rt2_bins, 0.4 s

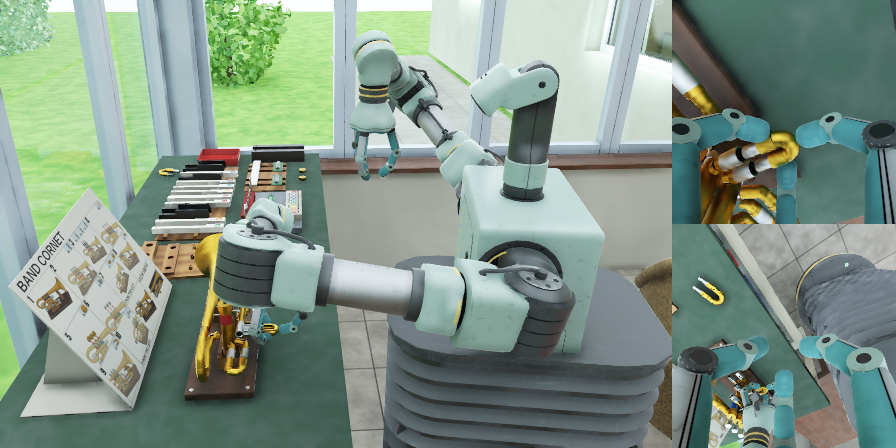R 280 -278 317, 0 0 -100, -63 78 0, 31, tips 0 -24 147, 21 12 147, -20 12 147. L 450 -24 63, 1 0 -100, -98 -18 -1, 29, tips 0 20 130, 21 -10 131, -22 -10 131. Base. Camera 224 880 735, 10 -90 -43, -99 -11 0

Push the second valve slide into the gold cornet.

0 128 128 128 128 128 128 198 128 128 128 128 128 128 128 128 128 133 130 128 128 128 128 230 128 128 128 128 128 128 128 128 128 128 128 128
